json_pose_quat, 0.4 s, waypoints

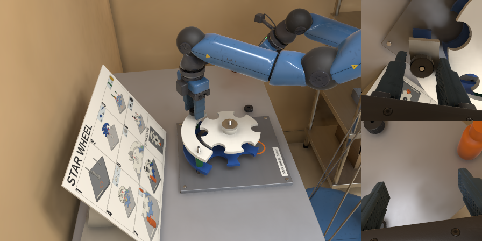R 411 -286 966, 54 -35 -77, -55 -84 0, 94. L 617 -59 958, 0 -1 -100, -48 88 -1, 42. Base. Camera 656 755 1611, 0 -76 -65, -100 5 -7
{"right": {"position": [0.411, -0.286, 0.966], "rotation": [0.098, 0.900, -0.269, 0.327], "gripper": 0.094}, "left": {"position": [0.617, -0.059, 0.958], "rotation": [0.000, -0.246, 0.969, -0.005], "gripper": 0.042}, "base": [0.000, 0.000, 0.000]}

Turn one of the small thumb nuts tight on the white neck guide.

{"left": {"position": [0.617, -0.059, 0.959], "rotation": [0.001, -0.413, 0.911, -0.004], "gripper": 0.000}}
